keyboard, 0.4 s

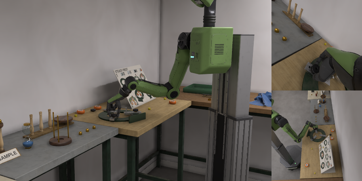R -129 500 1875, 0 100 0, -97 0 24, 15, tips 10 26 125, 19 68 125, 7 44 69, -10 41 62. Base. Camera 537, 0 18 98, 100 -1 0

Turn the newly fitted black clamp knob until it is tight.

> z7 thumb -4 -22 4 index -3 22 4
